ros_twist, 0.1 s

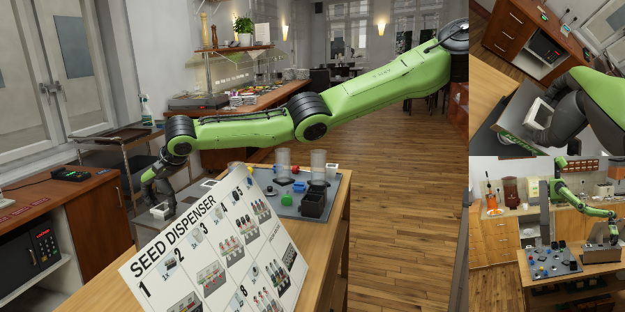R 434 -747 159, -14 -1 -99, 2 -100 0, 43, tips 16 16 124, 24 74 126, 6 74 125, -11 43 55. Base. Camera 934 -146 519, -77 -56 -30, -57 82 -8

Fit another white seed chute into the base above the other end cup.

twist: {linear: {x: 0.002, y: 0.004, z: -0.035}, angular: {x: 0.00, y: 0.00, z: 0.00}}
gripper: {position: 0.028}
thumb: {thumb_x: 0.000, thumb_y: 0.000, thumb_z: 0.000}
index: {index_x: 0.000, index_y: 0.000, index_z: 0.000}
middle: {middle_x: 0.000, middle_y: 0.000, middle_z: 0.000}
ring: {ring_x: 0.000, ring_y: 0.000, ring_z: 0.000}
cmd_vel: {linear: {x: 0.000, y: 0.000}, angular: {z: 0.00}}
